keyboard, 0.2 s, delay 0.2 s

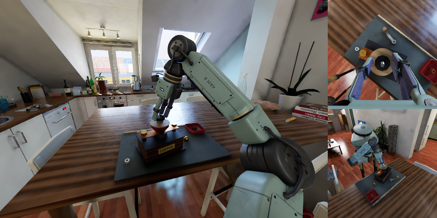R -17 167 423, -29 93 22, 60 0 80, 49. Base. Head 13 19. Camera 351, 0 32 95, 100 0 0

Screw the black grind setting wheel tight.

> d1 w1 q17
